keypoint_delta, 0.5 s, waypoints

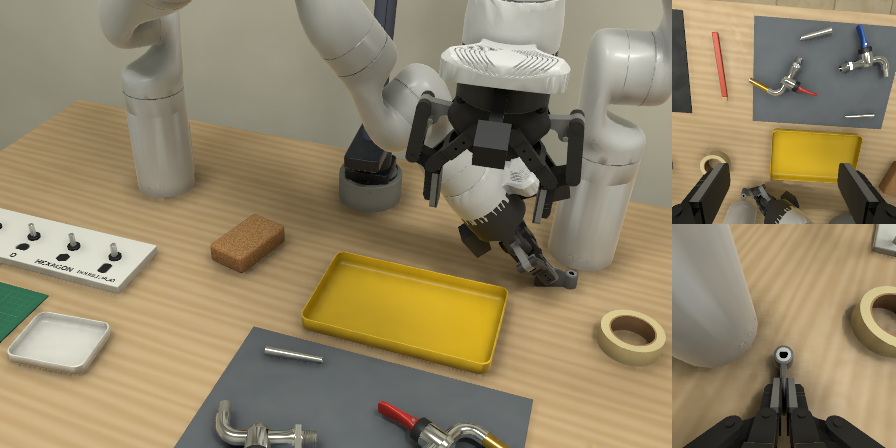R 285 615 786, 65 76 1, 3 0 -100, 4. L 139 360 558, 0 100 0, -96 0 27, 85. Camera 647, 1 57 82, 100 -1 0

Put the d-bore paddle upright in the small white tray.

R461434494501501494501500503 L500500500
